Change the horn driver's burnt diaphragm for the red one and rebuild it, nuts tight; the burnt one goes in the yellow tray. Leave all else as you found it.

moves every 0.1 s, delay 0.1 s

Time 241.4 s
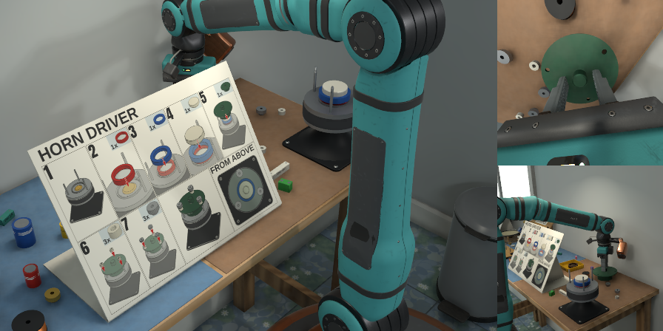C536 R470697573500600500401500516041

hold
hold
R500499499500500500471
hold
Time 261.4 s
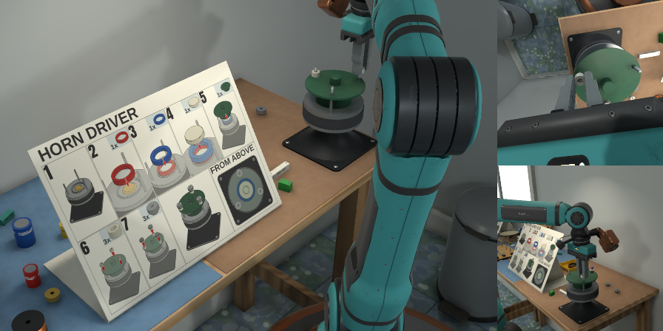C536 R562665560500600500437500422017

R501513499
R501512499
hold
hold
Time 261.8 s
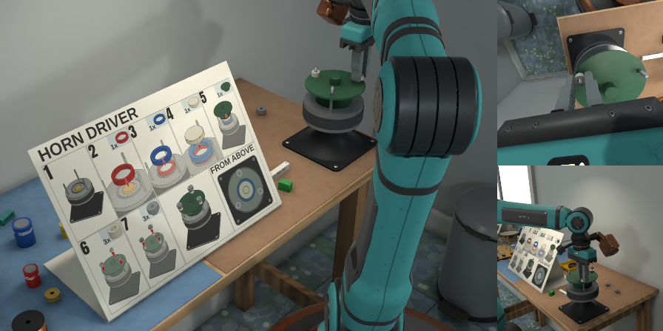C536 R562669560500600500437500422017

hold
hold
R500501499500500500513
hold
hold
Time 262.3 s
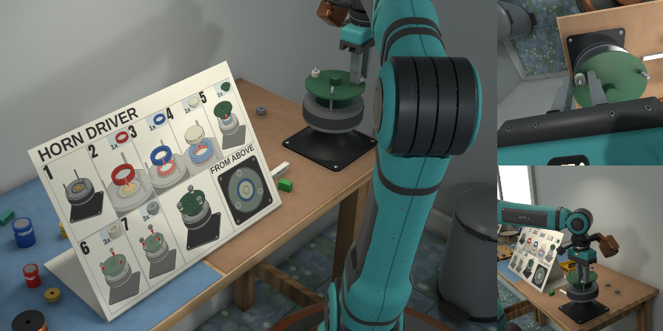C536 R562669560500600500437500422030

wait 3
R501491499
R501483499
R501471500
R498466499
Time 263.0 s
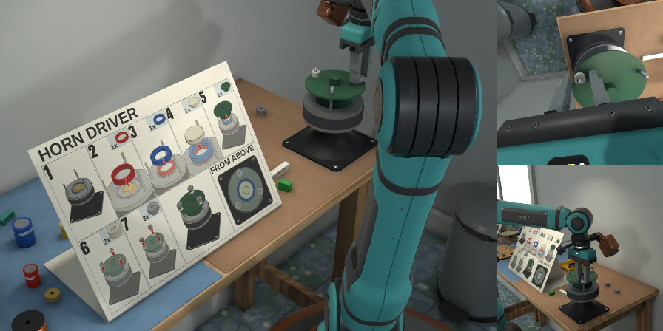C536 R562668560500600500437500422030

R489471500
R477481500
R459490501
R442496501
